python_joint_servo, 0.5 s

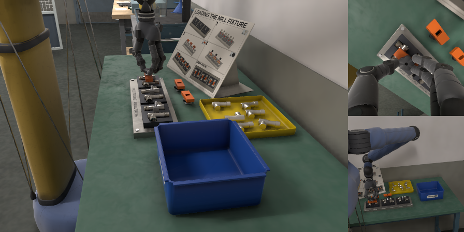R joints 85 39 -126 136 -64 -30 -137, 407 -193 93, -1 0 -100, 75 -66 0, 28, tips 0 -27 176, 15 24 177, -15 23 177. Torso joints 932. Base. Camera 485 -1255 456, 2 88 -47, 100 -2 0
arm.servo_j([1.483, 0.681, -2.203, 2.373, -1.109, -0.522, -2.396])
arm.gripper.move(0.028)
arm.move_thumb(0.000, -0.027, 0.176)
arm.move_index(0.015, 0.024, 0.177)
arm.move_middle(-0.015, 0.023, 0.177)
torso.move(0.932)
base.move(0.000, 0.000, 0.000)

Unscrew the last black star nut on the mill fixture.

arm.servo_j([1.489, 0.678, -2.209, 2.373, -1.104, -0.522, -2.822])
arm.gripper.move(0.032)
arm.move_thumb(0.000, -0.029, 0.176)
arm.move_index(0.015, 0.027, 0.177)
arm.move_middle(-0.015, 0.026, 0.177)
